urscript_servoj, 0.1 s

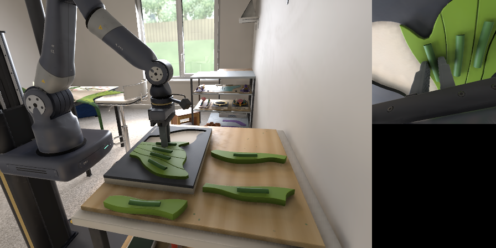R joints -4 31 100 0 49 3, 454 31 58, 0 0 -100, 2 -100 0, 17. Torso joints 442. Base. Camera 678 -548 348, -24 90 -35, 97 24 -4
servoj([-0.0754, 0.5377, 1.7511, 0.0065, 0.8516, 0.0542])
rq_move(215)
set_torso([0.442])
set_base([0.000, 0.000, 0.0000])

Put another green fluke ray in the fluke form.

servoj([-0.0698, 0.5130, 1.7434, 0.0067, 0.8838, 0.0490])
rq_move(214)
